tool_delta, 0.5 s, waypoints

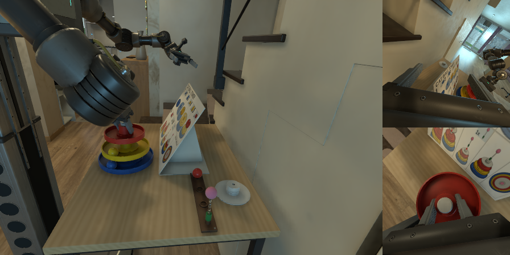R -237 323 697, 17 89 42, 92 1 -38, 43. L -20 97 1059, 44 23 -87, -84 -24 -49, 110. Camera 459, 3 40 92, 100 -6 0

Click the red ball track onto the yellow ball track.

R486501526500500500490 L500500500
